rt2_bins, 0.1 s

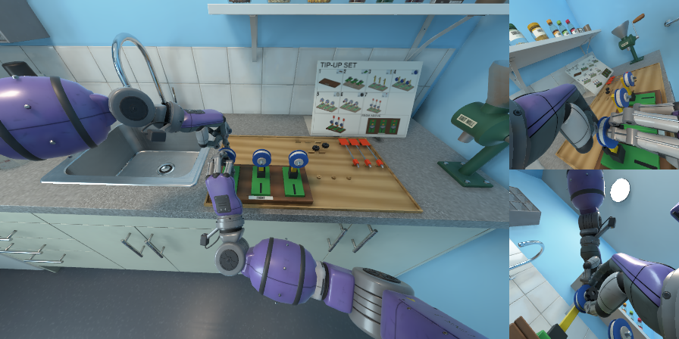R 496 95 122, 100 -2 2, -2 26 97, 31, tips 14 24 124, 24 70 126, 6 70 126, -10 40 66. L 544 97 144, 14 -32 -93, -60 72 -34, 0, tips 21 -44 80, 17 -48 125, 6 -44 74, -10 -40 66. Base. Head 2 44. Camera 161 3 425, 72 3 -69, 4 -100 0

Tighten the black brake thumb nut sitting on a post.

0 128 128 128 91 128 126 172 128 128 128 128 128 128 128 128 128 128 128 128 128 128 128 128 128 128 255 128 128 128 128 128 128 128 128 128 128 128 128 128 128 128 128 128
